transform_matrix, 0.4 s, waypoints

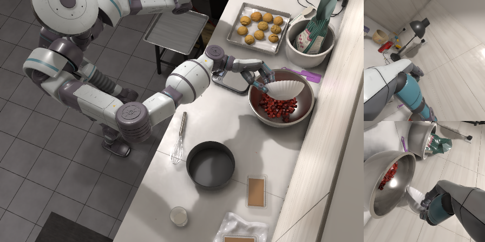R 930 97 250, 82 -53 -21, 54 84 -1, 0, tips 22 49 153, 33 64 153, 7 70 155. L 684 407 459, 87 -47 -10, -45 -87 17, 119, tips 21 13 152, 30 -130 154, 6 -130 154. Camera 1028 -696 1581, -25 36 -90, 91 39 -9
right matrix: -0.184 0.536 0.824 0.930 0.103 0.844 -0.527 0.097 -0.978 -0.012 -0.210 0.250; gripper: 0.000; thumb: 0.022 0.049 0.153; index: 0.033 0.064 0.153; middle: 0.007 0.070 0.155
left matrix: 0.173 -0.453 0.874 0.684 0.104 -0.874 -0.474 0.407 0.979 0.173 -0.104 0.459; gripper: 0.119; thumb: 0.021 0.013 0.152; index: 0.030 -0.130 0.154; middle: 0.006 -0.130 0.154

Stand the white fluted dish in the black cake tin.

right matrix: -0.197 0.574 0.795 0.900 0.405 0.786 -0.467 0.040 -0.893 0.230 -0.387 0.250; thumb: 0.032 0.084 0.135; index: 0.028 0.044 0.143; middle: 0.007 0.056 0.148
left matrix: 0.173 -0.452 0.875 0.684 0.104 -0.875 -0.473 0.407 0.979 0.173 -0.104 0.459
